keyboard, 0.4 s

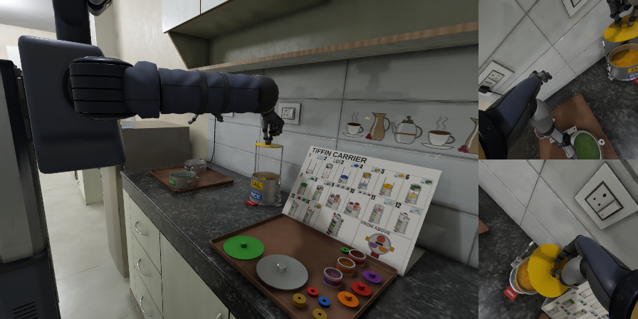R 131 157 1013, -1 100 -1, 61 1 79, 4, tips 15 33 124, 16 58 126, 7 45 63, -10 43 56, -22 42 51. L -151 109 1148, 4 100 2, -80 4 -59, 96, tips 15 36 106, 21 -130 107, 4 -131 108, -12 -131 104, -31 -125 83. Base. Camera 426, 1 23 97, 100 -4 0

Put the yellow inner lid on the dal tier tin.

R> f76 w1 x4 thumb -2 -15 8 index -3 14 9 middle 0 0 -1 little -1 0 -1
